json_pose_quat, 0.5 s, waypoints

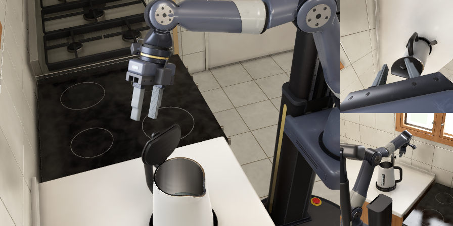R 73 -606 335, 37 -36 -86, -45 74 -50, 48. Camera 771 -703 922, -75 17 -64, 28 96 -7
{"arm": {"position": [0.073, -0.606, 0.335], "rotation": [0.130, -0.276, 0.924, -0.232], "gripper": 0.048}}

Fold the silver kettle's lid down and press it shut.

{"arm": {"position": [0.085, -0.595, 0.322]}}
